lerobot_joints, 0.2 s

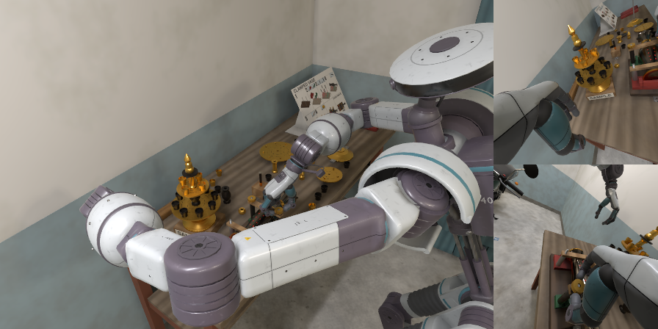R joints 92 35 -83 129 51 -63 35, 505 100 130, 0 3 -100, 49 87 3, 19, tips 24 30 133, 25 85 135, 9 54 84. L joints -42 111 54 84 129 -51 -53, 745 499 203, 0 0 -100, -64 76 0, 43, tips 21 -26 153, 30 -89 155, 5 -90 155. Torso joints 460. Base. Camera -60 870 983, 56 -62 -56, -77 -63 -7
{"right_j1.pos": 92.3, "right_j2.pos": 35.4, "right_j3.pos": -83.0, "right_j4.pos": 129.4, "right_j5.pos": 51.1, "right_j6.pos": -63.3, "right_j7.pos": 35.1, "right_grip.pos": 16, "right_thumb_x.pos": 23.9, "right_thumb_y.pos": 30.1, "right_thumb_z.pos": 133.2, "right_index_x.pos": 25.4, "right_index_y.pos": 84.8, "right_index_z.pos": 135.1, "right_middle_x.pos": 8.8, "right_middle_y.pos": 54.4, "right_middle_z.pos": 83.6, "left_j1.pos": -42.2, "left_j2.pos": 110.9, "left_j3.pos": 54.4, "left_j4.pos": 83.6, "left_j5.pos": 129.1, "left_j6.pos": -50.6, "left_j7.pos": -52.5, "left_grip.pos": 36, "left_thumb_x.pos": 21.1, "left_thumb_y.pos": -25.8, "left_thumb_z.pos": 153.1, "left_index_x.pos": 30.0, "left_index_y.pos": -89.2, "left_index_z.pos": 155.0, "left_middle_x.pos": 5.4, "left_middle_y.pos": -89.5, "left_middle_z.pos": 154.7, "t1.pos": 460.4, "forward.pos": 0.0, "left.pos": 0.0, "turn_left.pos": 0.0}

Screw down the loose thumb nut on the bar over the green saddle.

{"right_j1.pos": 92.1, "right_j2.pos": 34.6, "right_j3.pos": -83.5, "right_j4.pos": 132.0, "right_j5.pos": 49.4, "right_j6.pos": -66.6, "right_j7.pos": 37.4, "right_grip.pos": 16, "right_thumb_x.pos": 24.0, "right_thumb_y.pos": 30.4, "right_thumb_z.pos": 133.0, "right_index_x.pos": 25.2, "right_index_y.pos": 84.9, "right_index_z.pos": 135.0, "right_middle_x.pos": 8.8, "right_middle_y.pos": 53.8, "right_middle_z.pos": 91.5, "left_j1.pos": -42.2, "left_j2.pos": 110.8, "left_j3.pos": 54.4, "left_j4.pos": 83.6, "left_j5.pos": 129.1, "left_j6.pos": -50.6, "left_j7.pos": -52.6, "left_grip.pos": 36, "left_thumb_x.pos": 21.2, "left_thumb_y.pos": -25.5, "left_thumb_z.pos": 153.1, "left_index_x.pos": 30.1, "left_index_y.pos": -89.2, "left_index_z.pos": 155.0, "left_middle_x.pos": 5.4, "left_middle_y.pos": -89.5, "left_middle_z.pos": 154.8, "t1.pos": 460.4, "forward.pos": -0.1, "left.pos": 0.1, "turn_left.pos": 0.0}
